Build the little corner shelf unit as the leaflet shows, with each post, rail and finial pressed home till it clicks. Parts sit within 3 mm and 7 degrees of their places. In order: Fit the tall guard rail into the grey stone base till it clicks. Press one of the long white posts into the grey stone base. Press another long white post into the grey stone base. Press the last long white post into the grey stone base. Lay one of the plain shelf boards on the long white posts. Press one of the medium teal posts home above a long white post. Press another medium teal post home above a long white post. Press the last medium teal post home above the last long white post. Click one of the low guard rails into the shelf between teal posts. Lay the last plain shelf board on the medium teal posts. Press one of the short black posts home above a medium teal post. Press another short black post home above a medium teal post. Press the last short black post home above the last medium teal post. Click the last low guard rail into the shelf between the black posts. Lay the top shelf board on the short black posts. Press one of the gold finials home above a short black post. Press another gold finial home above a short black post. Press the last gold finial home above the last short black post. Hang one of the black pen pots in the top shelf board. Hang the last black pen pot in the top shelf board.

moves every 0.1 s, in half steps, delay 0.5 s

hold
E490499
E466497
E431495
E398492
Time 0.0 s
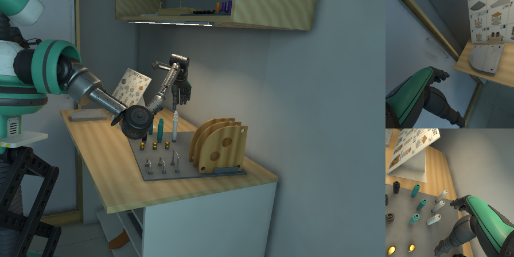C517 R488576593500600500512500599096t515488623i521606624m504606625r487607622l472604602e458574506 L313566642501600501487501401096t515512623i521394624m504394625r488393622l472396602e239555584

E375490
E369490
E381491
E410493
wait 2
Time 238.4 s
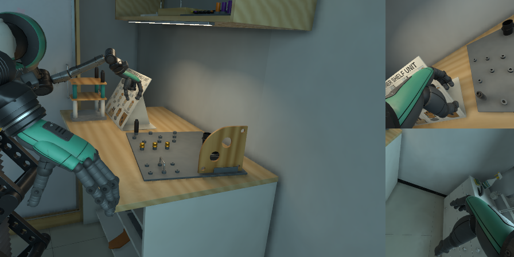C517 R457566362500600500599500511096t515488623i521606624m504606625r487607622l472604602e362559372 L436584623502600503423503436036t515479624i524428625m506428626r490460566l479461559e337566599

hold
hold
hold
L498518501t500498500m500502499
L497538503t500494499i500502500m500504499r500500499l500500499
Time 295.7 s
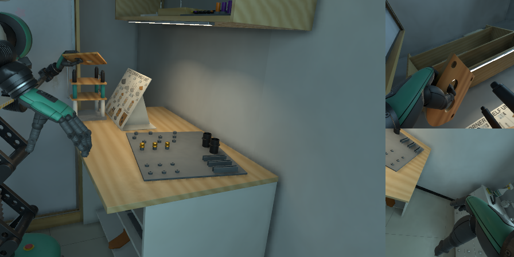C517 R430566416500600500599500516096t515488623i521606624m504606625r487607622l472604602e335559421 L354548682600503504496600509000t512458623i521455622m502442626r488450620l473448608e303591607

hold
L500498497504494505500
L502496496506486511500
L504496492510480515500e481502477
L505494491512476518500
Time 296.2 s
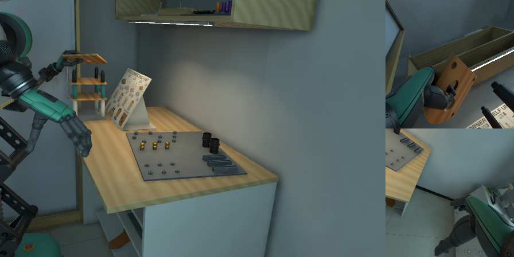C517 R430566416500600500599500516096t515488623i521606624m504606625r487607622l472604602e335559421 L353548683600503504496600509000t512458623i521455622m504442626r488449621l473448608e303590608

L506496488515472522500
L507498489515472522500
L507500489516472523500
L507502489515472522500
L507504489515472522500e474498462
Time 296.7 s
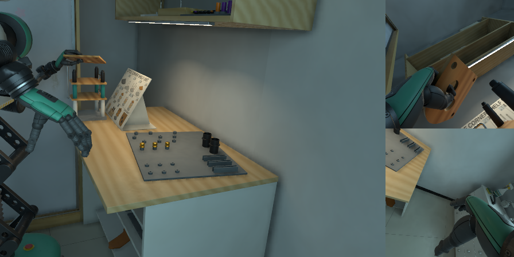C517 R430566416500600500599500516096t515488623i521606624m504606625r487607622l472604602e335559421 L354548682598513517485598514000t512458623i521455622m504442626r488448621l473448608e300591604

L508506491513476520500e460494466
L507504492510480515500e459492474
L505504493507486509500e471494480
L502502496504492505500
Lt509467482i500498501m502524485
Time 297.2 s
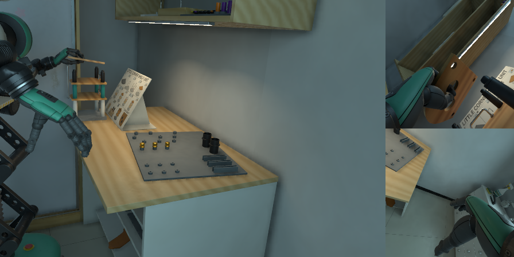C517 R430566416500600500599500516096t515488623i521606624m504606625r487607622l472604602e335559421 L355549681586528542461590519000t512458623i521455622m504442626r488448621l473448608e296591595

hold
hold
L501514502502498499500e493496491
L504526505503494498500e485494481
L502528503502494499500e483494482
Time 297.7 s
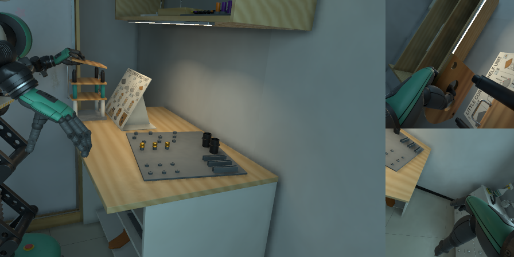C517 R430566416500600500599500516096t515488623i521606624m504606625r487607622l472604602e335559421 L356550680578533553451585520000t512458623i521455622m503442626r488449621l473448608e290590590

L501522502e486496488
L500516500e485496494
L500518500e485494494
L498520501e485494494
L498522501t508468483i499510495m502522488r499497502e485494494
